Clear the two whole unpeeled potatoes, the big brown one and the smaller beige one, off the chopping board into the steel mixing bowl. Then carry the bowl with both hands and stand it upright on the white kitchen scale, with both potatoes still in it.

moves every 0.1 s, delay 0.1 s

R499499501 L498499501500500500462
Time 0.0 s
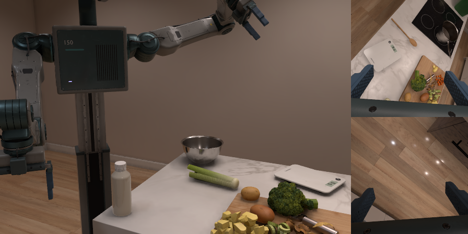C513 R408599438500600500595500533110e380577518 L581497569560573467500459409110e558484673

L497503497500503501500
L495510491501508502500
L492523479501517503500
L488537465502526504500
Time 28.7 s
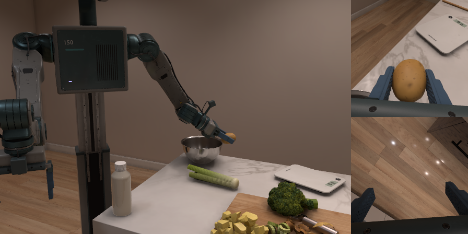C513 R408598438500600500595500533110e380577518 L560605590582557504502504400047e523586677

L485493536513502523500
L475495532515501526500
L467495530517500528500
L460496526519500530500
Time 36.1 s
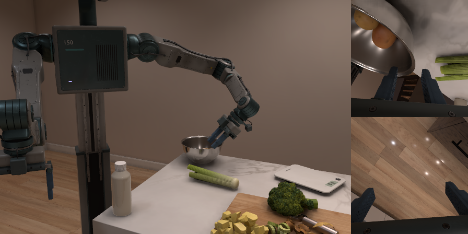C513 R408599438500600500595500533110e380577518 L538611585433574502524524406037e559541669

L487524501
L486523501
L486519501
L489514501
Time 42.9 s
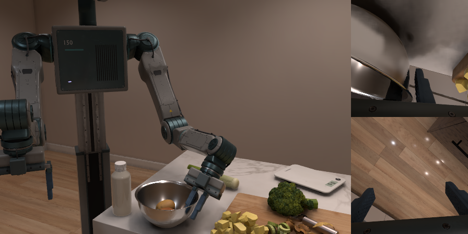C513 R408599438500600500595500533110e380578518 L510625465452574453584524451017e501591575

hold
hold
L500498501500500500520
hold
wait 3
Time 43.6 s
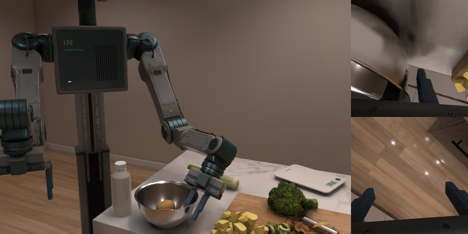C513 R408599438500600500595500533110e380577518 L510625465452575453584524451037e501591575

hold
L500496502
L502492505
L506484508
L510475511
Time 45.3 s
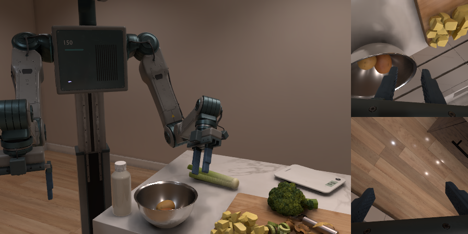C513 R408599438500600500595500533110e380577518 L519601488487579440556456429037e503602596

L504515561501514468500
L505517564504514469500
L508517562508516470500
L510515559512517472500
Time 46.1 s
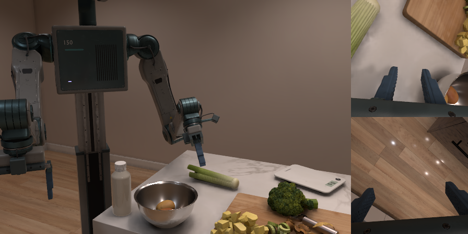C513 R408598438500600500595500533110e380577518 L526610528523584451486453413037e501610633

L517505539525520487500
L517503535525519489500
L514501529522517492500
L511500522517512495500
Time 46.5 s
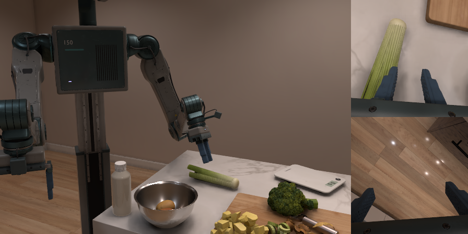C513 R408598438500600500595500533110e380577518 L532613542529591470458484411037e508607637

L506500514511508497500
hold
hold
hold
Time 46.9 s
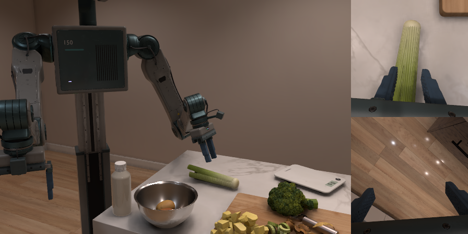C513 R408599438500600500595500533110e380577518 L535613548530594482447501415037e511605637

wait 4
L499499501
hold
hold
L499499500500500500539
hold
hold
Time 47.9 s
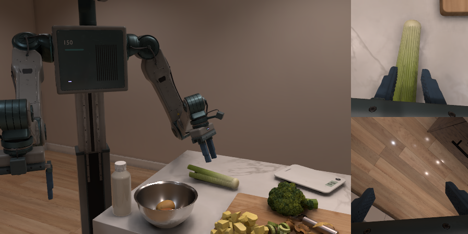C513 R408599438500600500595500533110e380577518 L535613548530594482447501415037e510606637

hold
hold
hold
hold
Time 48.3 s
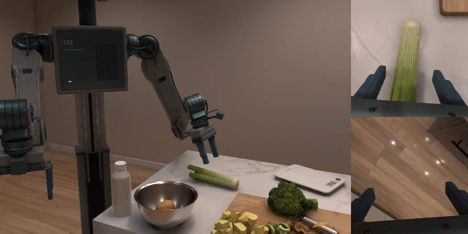C513 R408599438500600500595500533110e380577518 L535613548530594482447501415076e510606637

hold
L499501501
L500505501
L501513501
L503523500500501500500
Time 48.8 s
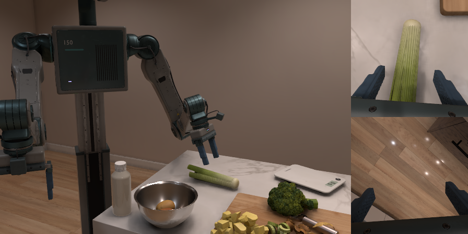C513 R408599438500600500595500533110e380577518 L535616548530594482447501415076e510606638

L504531500500502500500
L505535499
L505533499
L505529498500501500500
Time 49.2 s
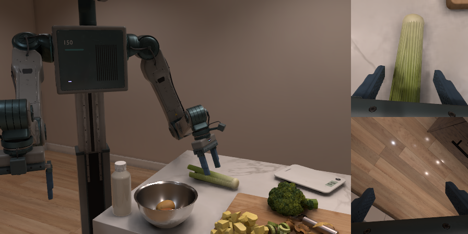C513 R408598438500600500595500533110e380577518 L537626547530594482446501416076e507607640

L504521498
L503514499
L501507499
L500503500
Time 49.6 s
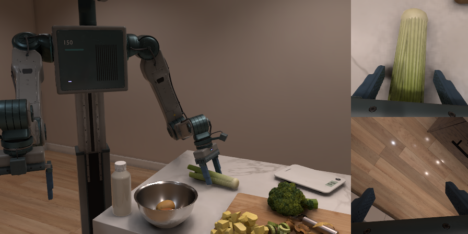C513 R408599438500600500595500533110e380577518 L539634546529594482445501417076e505607642

hold
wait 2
L499498501499500500497
hold
hold
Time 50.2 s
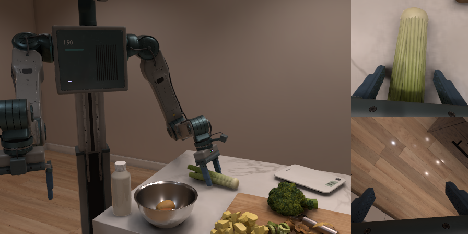C513 R408599438500600500595500533110e380577518 L539634546529594481445501417076e505607642

hold
hold
L500499501500500500497
hold
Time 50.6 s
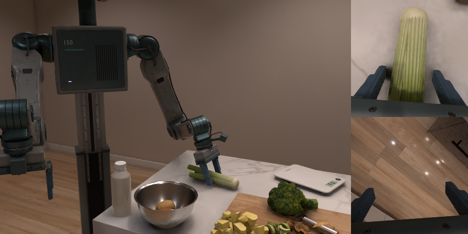C513 R408599438500600500595500533110e380577518 L539634546529594481445500417070e505607642

L500499501500500500497
hold
L499498501500500500497
hold
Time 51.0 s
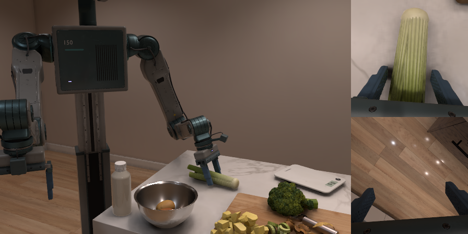C513 R408599438500600500595500533110e380577518 L539634546529594481445500417064e505607642

L499498500500500500497
hold
L499499501500500500497
L499499501
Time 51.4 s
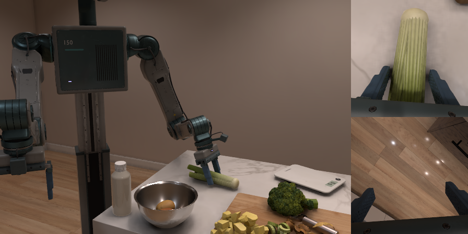C513 R408599438500600500595500533110e380577518 L539634546529594481445500417058e505607642

L499499501500500500497
hold
L499499501500500500497
hold
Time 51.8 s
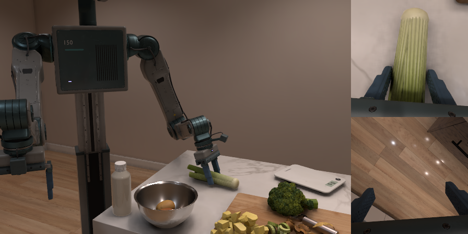C513 R408598438500600500595500533110e380577518 L539634546529594481445500417052e505607642

L499498501500500500497
hold
L499498500
L499498500500500500497
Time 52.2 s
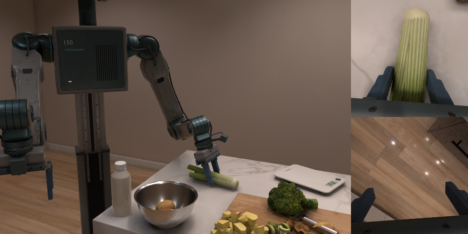C513 R408599438500600500595500533110e380577518 L539634546529594481445500416050e505607642

hold
hold
L499493501
L499486502500499499500
L500473506499497498500
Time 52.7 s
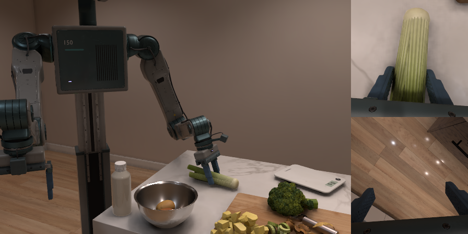C513 R408599438500600500595500533110e380577518 L539634546529594481445501416049e506607642

L501465513498493496500
L503465527495485491500
L504473542493477488500
L502483552491471487500
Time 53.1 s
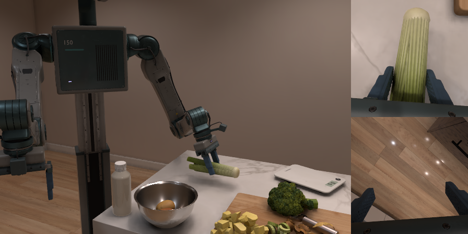C513 R408599438500600500595500533110e380577518 L540623552538591482455501411049e508605648

L498491557490468490500
L493498559490466493500
L490502560491465497500
L487505563493466501500
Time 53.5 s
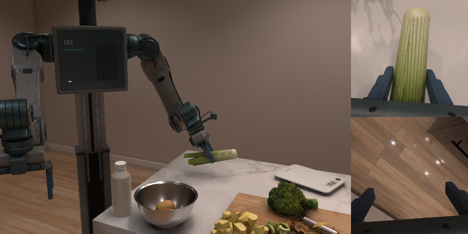C513 R408598438500600500595500533110e380577518 L539621572553584489493492401049e505602666

L485506565495467505500
L484506568499471511500
L484507567503474515500
L486512559506479516500
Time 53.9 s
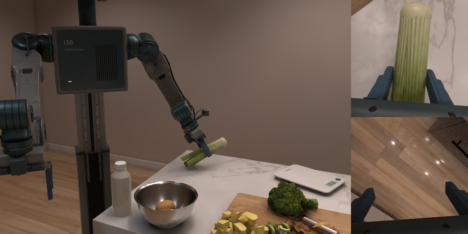C513 R408599438500600500595500533110e380577518 L534623594548588504531488406049e518586683

L488518547506484515500
L491521529505490510500
L494521515503495506500
L496517506
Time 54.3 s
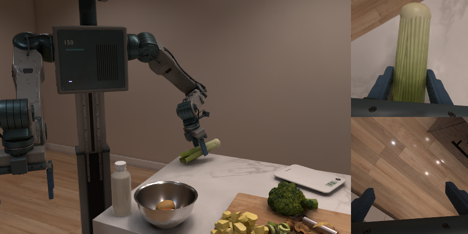C513 R408598438500600500595500533110e380577518 L531630609532593517549499413049e527573689

L497511503
L498505502
L499502501
hold
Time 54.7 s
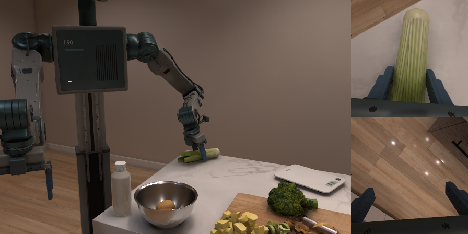C513 R408598438500600500595500533110e380577518 L531634610531594518549501413049e524575690

hold
L499498500
hold
hold
L499498501
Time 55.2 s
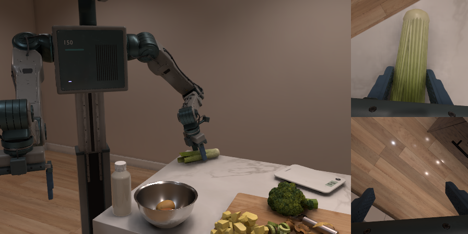C513 R408599438500600500595500533110e380577518 L531634610530594518549501413049e524575690

L499499501500500500540
L499499501500500500540
L499499501500500500540
L499499501500500500540
L499499501500500500540
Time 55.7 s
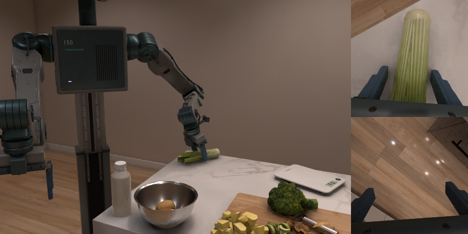C513 R408598438500600500595500533110e380577518 L531634610530594518549501413087e525575690

L499498501500500500523
hold
hold
hold
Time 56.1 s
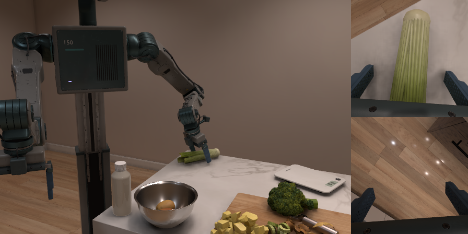C513 R408599438500600500595500533110e380577518 L531634610530594518549501413110e525575690

L498495500
L497490499
L495478498
L494467497
L502459495501500499500
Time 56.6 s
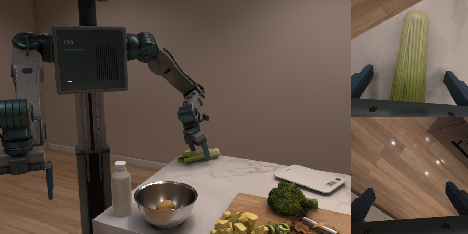C513 R408598438500600500595500533110e380577518 L530631610530594518549501413110e527574689

L514458493504501499500
L535471491508502498500
L555490490512503498500
L569505488513505497500
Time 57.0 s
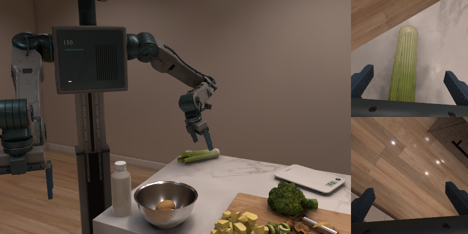C513 R408598438500600500595500533110e380577518 L537618607532592523548505412110e545561680

L574510486512506496500
L574509481509507494500
L573507476506509492500
L572504470503511491500
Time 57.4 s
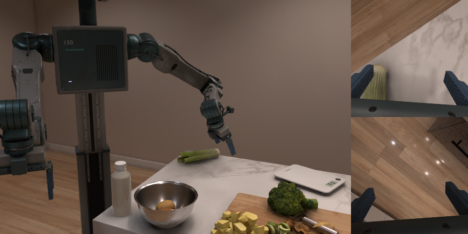C513 R408598438500600500595500533110e380577518 L563621601538586533542515411110e545567671

L572502464500512490500
L571500460498513489500
L570498457497514488500
L569498457496514488500
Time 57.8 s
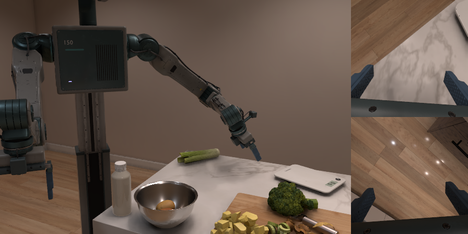C513 R408599438500600500595500533110e380577518 L589622588552581527531512406110e543576660

L568498456496514490500
L567498457496513492500
L567498457496513494500
L567500457497512496500
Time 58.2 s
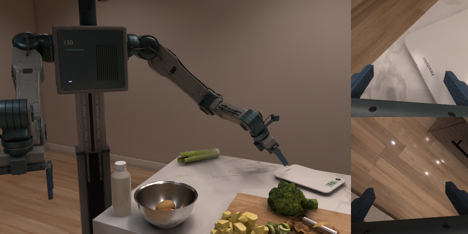C513 R408598438500600500595500533110e380577518 L613622572563576515517506402110e543580645

L567500458497511497500
L564502459497510499500
L562502461497510501500
L555502465498509502500
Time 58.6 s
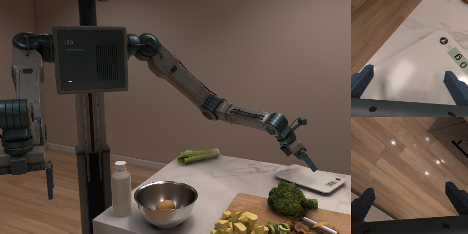C513 R408599438500600500595500533110e380577518 L638623558565576505505502400110e546579623

L547500471498508502500
L532500478498506501500
L520499486
L508499492
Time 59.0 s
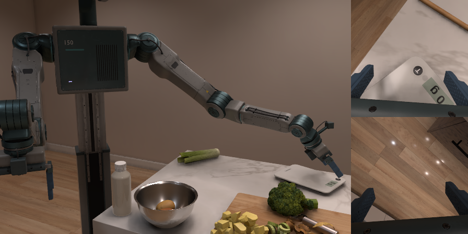C513 R408599438500600500595500533110e380577518 L653624549563578498497500400110e548571607

L502498497500502500500
L498498499500501500500
L498498501
hold
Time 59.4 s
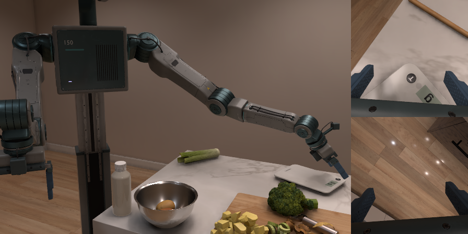C513 R408598438500600500595500533110e380578518 L656624546563578497495500400110e549568602

hold
hold
L498497501
L497496501
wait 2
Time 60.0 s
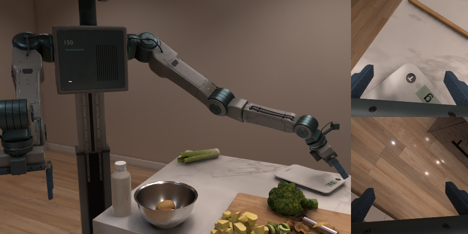C513 R408599438500600500595500533110e380577518 L655624546563578497495500400110e549568603

L498498502
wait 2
L498501501
L499506501
L500513500
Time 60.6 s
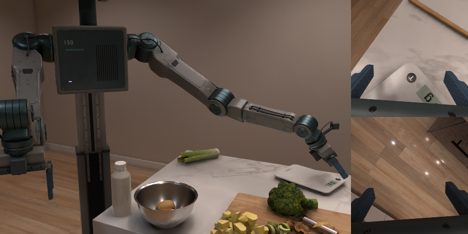C513 R408598438500600500595500533110e380577518 L655625547563578497495500400110e549568602

L500518500
L498520500
L494519502
L489511506500499500500
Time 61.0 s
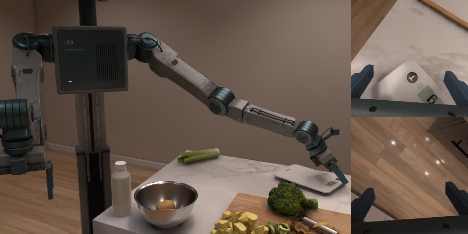C513 R408599438500600500595500533110e380577518 L656632546563578497495500400110e548566598

L484504513500497500500
L480500518500494501500
L476501522501493502500
L474501524501493503500
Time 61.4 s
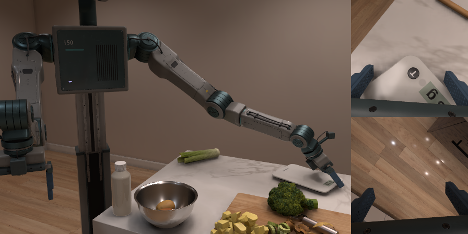C513 R408599438500600500595500533110e380578518 L652633550563578499500499400110e546574607

L471501526501493503500
L469501528501491503500
L466501529501491504500
L463501530501490504500
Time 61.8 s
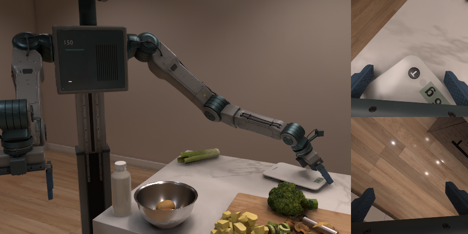C513 R408599438500600500595500533110e380577518 L644633556561579504508499400110e545578617

L462501530501490504500
L461501529500490504500
L461502528500490504500
L461502526500489504500
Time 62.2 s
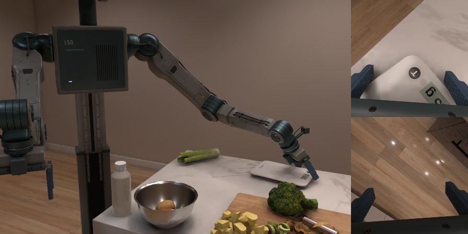C513 R408599438500600500595500533110e380577518 L631633567557581511522498402110e544581634

L459501525501489505500
L458501523501490505500
L457501523501490505500
L456501521500490505500
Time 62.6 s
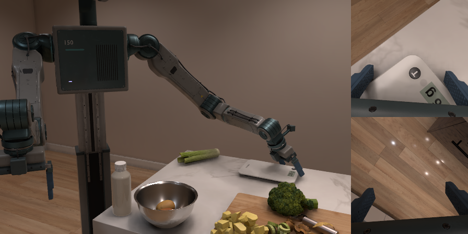C513 R408599438500600500595500533110e380577518 L618634575552584518535498406110e543581645

L455501519500490505500
L455501516500490506500
L455500513499490506500
L453501511498490507500
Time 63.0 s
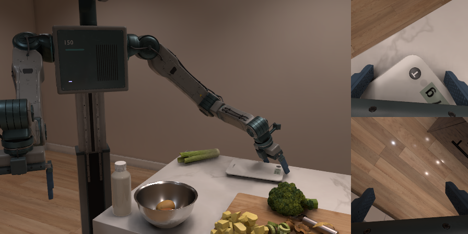C513 R408598438500600500595500533110e380577518 L604634580546586522546498411110e542580652

L452501508497491508500
L453500505497491508500
L455500502497492509500
L459500499496493508500
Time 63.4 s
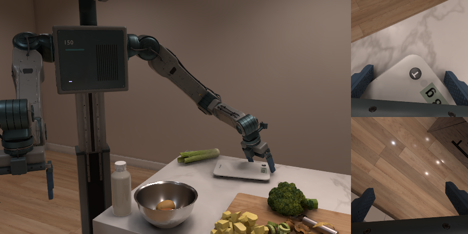C513 R408598438500600500595500533110e380577518 L589635583536590523557498418110e541580657

L463500496496494507500
L468500495497495506500
L474499495497496505500
L481499496
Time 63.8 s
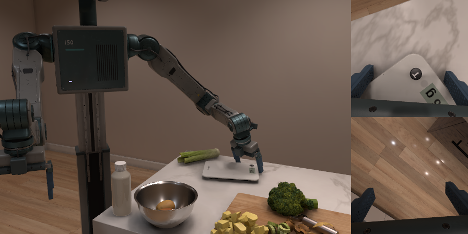C513 R408598438500600500595500533110e380577518 L577635582528594521563499422110e539582658

L487498497499498502500
hold
hold
L498499500
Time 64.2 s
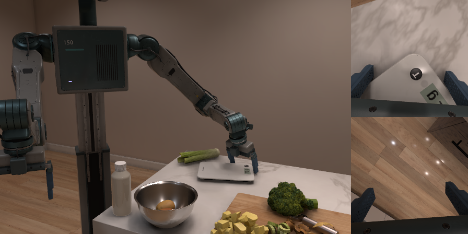C513 R408598438500600500595500533110e380577518 L573635581525595521565499424110e538582658

hold
hold
L496499499500500501500
L494499497
